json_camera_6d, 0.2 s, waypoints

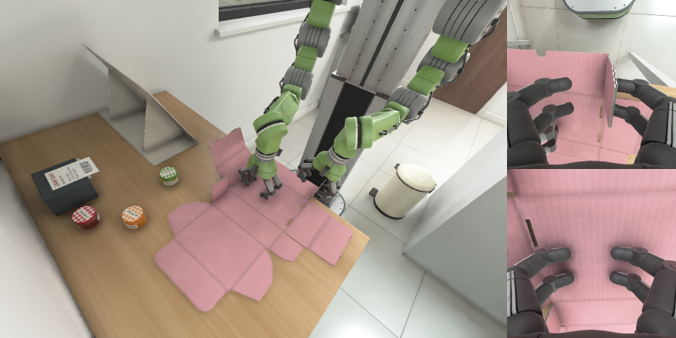R 15 67 801, -12 70 71, 76 52 -38, 45, tips 19 -31 131, 18 30 130, -18 31 131, -18 -31 130. L 197 53 783, -26 57 78, 73 64 -23, 46, tips 19 31 131, 18 -31 131, -18 -31 131, -18 31 130. Base. Camera 619, 11 -69 -72
{"right": {"position": [0.015, 0.067, 0.801], "rotation": [0.633, -0.494, 0.596, 0.765, 0.517, -0.384], "gripper": 0.045, "thumb": [0.019, -0.031, 0.131], "index": [0.018, 0.030, 0.130], "middle": [-0.018, 0.031, 0.131], "ring": [-0.018, -0.031, 0.130]}, "left": {"position": [0.197, 0.053, 0.783], "rotation": [0.632, -0.508, 0.586, 0.730, 0.645, -0.228], "gripper": 0.046, "thumb": [0.019, 0.031, 0.131], "index": [0.018, -0.031, 0.131], "middle": [-0.018, -0.031, 0.131], "ring": [-0.018, 0.031, 0.130]}, "base": [0.000, 0.000, 0.000]}

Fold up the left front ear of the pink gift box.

{"right": {"position": [0.015, 0.074, 0.815], "rotation": [0.636, -0.501, 0.587, 0.763, 0.522, -0.381], "gripper": 0.063, "thumb": [0.019, -0.034, 0.134], "index": [0.018, 0.044, 0.135], "middle": [-0.018, 0.035, 0.133], "ring": [-0.018, -0.035, 0.133]}, "left": {"position": [0.175, 0.047, 0.800], "rotation": [0.632, -0.508, 0.585, 0.723, 0.659, -0.208], "gripper": 0.046, "thumb": [0.019, 0.030, 0.130], "index": [0.018, -0.031, 0.131], "middle": [-0.018, -0.031, 0.131], "ring": [-0.018, 0.031, 0.130]}, "base": [0.000, 0.000, -0.001]}
